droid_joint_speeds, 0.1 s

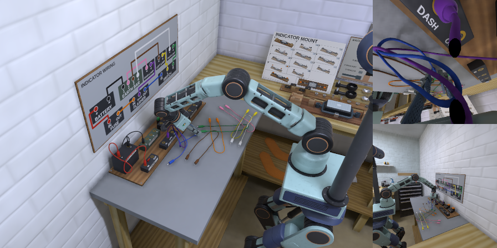R joints -5 58 0 68 -31 83 -40, 554 -98 36, -36 -54 -76, 83 -55 0, 23. Torso joints 340. Base. Camera 147 967 1009, 31 -71 -63, -92 -40 0

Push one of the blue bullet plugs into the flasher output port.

[0.00, 0.03, 0.00, 0.02, 0.00, -0.04, 0.02, 0.83, 0.000, 0.000, 0.000, 0.00]
